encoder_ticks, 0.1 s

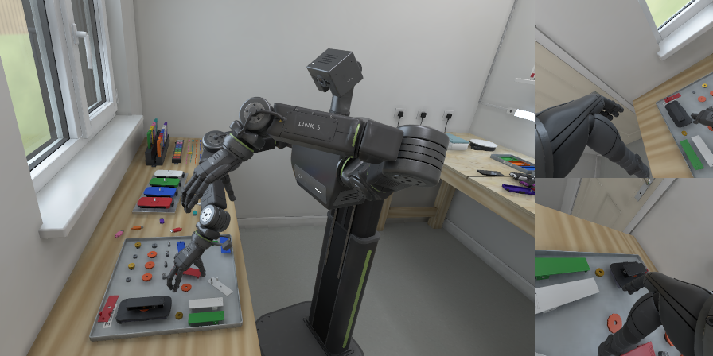R joints 84 9 -114 86 -136 55 -95, 546 58 847, 0 0 -100, 96 26 0, 81, tips 13 -10 103, 20 86 105, 5 89 105, -8 33 55, -18 33 50. L joints 141 50 -121 107 93 -68 54, 528 213 1198, 0 0 -100, -100 0 0, 81, tips 13 10 103, 18 -89 104, 3 -90 105, -11 -90 102, -24 -88 86. Torso joints 732. Base. Camera 692 779 1525, -42 -81 -42, -90 43 8
3008,2153,752,3028,501,2670,973,81,13,-10,103,20,86,105,5,89,105,-8,33,55,-18,33,50,3658,2612,666,3268,3109,1275,2668,81,13,10,103,18,-89,104,3,-90,105,-11,-90,102,-24,-88,86,732,0,0,2048

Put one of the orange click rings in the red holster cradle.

3024,2165,757,3045,514,2676,966,66,13,4,104,20,79,105,5,79,105,-8,34,55,-18,33,50,3658,2612,666,3268,3109,1275,2668,81,13,10,103,18,-89,104,3,-90,105,-11,-90,102,-24,-88,86,732,0,0,2048
